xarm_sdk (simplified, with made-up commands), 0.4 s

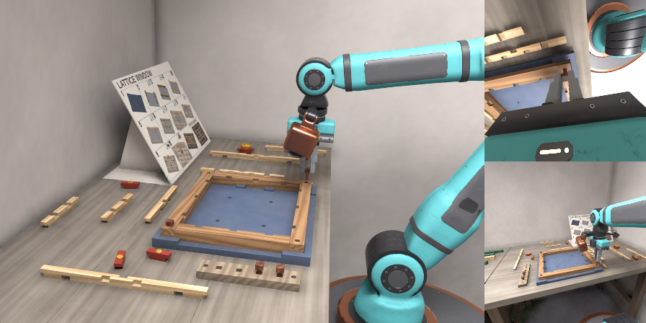R 299 -29 878, 0 0 -100, -99 11 0, 13. Camera 398 1089 1264, 5 -95 -32, -100 -7 4
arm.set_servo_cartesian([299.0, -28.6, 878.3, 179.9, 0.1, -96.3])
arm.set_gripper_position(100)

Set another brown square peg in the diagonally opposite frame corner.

arm.set_servo_cartesian([299.7, -28.9, 875.7, 179.9, 0.0, -96.3])
arm.set_gripper_position(0)
